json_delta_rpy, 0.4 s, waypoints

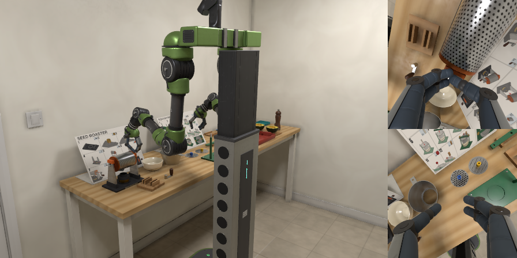R 397 -319 1049, 40 -11 -91, -49 -87 -11, 41, tips 0 -30 145, 12 29 147, -12 29 147. L 492 157 981, -3 -4 -100, 92 38 -5, 0, tips 0 3 139, 12 -7 141, -12 -12 145. Base. Camera -905 1316 1560, 61 -75 -24, -78 -63 0

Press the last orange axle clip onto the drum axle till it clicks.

{"right": {"position": {"x": 1.2, "y": 0.3, "z": -0.4}, "rotation": {"roll": 0.0, "pitch": 0.2, "yaw": 0.0}, "thumb": {"thumb_x": 0.0, "thumb_y": -0.3, "thumb_z": 0.0}, "index": {"index_x": 0.0, "index_y": 0.3, "index_z": 0.1}, "middle": {"middle_x": 0.0, "middle_y": 0.3, "middle_z": 0.1}}, "left": {"position": {"x": 0.2, "y": 0.2, "z": -8.9}, "rotation": {"roll": -0.4, "pitch": 0.3, "yaw": -0.1}, "grip": 0.11, "thumb": {"thumb_x": 0.0, "thumb_y": 13.0, "thumb_z": 6.0}, "index": {"index_x": 0.0, "index_y": -8.0, "index_z": 5.0}, "middle": {"middle_x": 0.0, "middle_y": -2.7, "middle_z": 0.3}}, "base": {"forward": 0.1, "left": 0.1, "turn_left": 0.0}}
